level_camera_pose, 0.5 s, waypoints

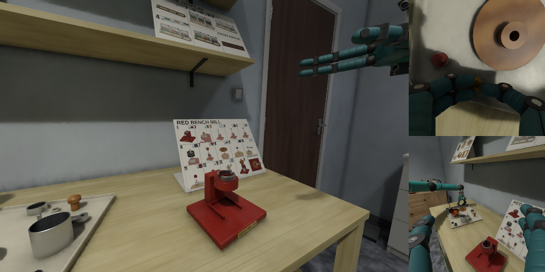R 228 -111 268, -98 7 20, 19 -6 98, 126, tips 0 -75 146, 12 74 147, -12 74 147. L -628 253 251, 0 100 -1, 52 -1 -85, 9, tips 0 15 129, 12 -11 131, -12 -11 130. Base. Camera 274, 0 14 99, 100 0 0
R557472317402507520519494598126t500500500i500500500m500500500 L343563313500600499552499415009t500500500i500500500m500500500 B500500500

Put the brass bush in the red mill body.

L347556313500600499552499415004t500498498i500502499m500502499
